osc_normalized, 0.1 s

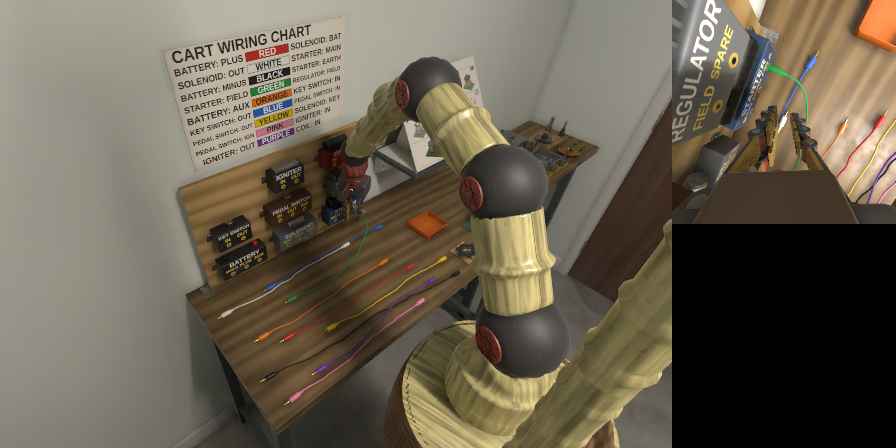R 626 -381 1014, 12 -18 -98, -96 -25 -7, 20. Camera 45 434 1833, 47 -59 -65, -78 -63 1

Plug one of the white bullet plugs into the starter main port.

[0.003, 0.043, -0.032, 0.002, -0.019, -0.161, 0.70]
